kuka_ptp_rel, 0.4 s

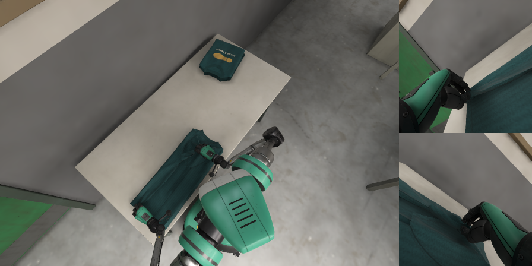R joints 1 72 -57 132 -57 -63 112, 378 -219 855, 64 1 -77, 77 -1 64, 0, tips 16 44 122, 21 60 125, 4 59 124, -13 56 122, -28 57 110. L joints 19 76 -66 121 -51 -52 119, 440 275 841, 61 -1 -79, -79 1 -61, 0, tips 17 -45 122, 21 -58 125, 5 -55 125, -13 -51 121, -28 -53 109. Torso joints 292. Base. Camera 87 143 2248, 24 -31 -92, -79 -62 0

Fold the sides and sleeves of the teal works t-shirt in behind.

R: PTP_REL {A1 -1.66, A2 0.13, A3 -0.97, A4 -0.41, A5 -2.73, A6 -1.01, A7 1.72}
L: PTP_REL {A1 -2.10, A2 -0.20, A3 -1.00, A4 -0.40, A5 -4.97, A6 -2.44, A7 2.95}
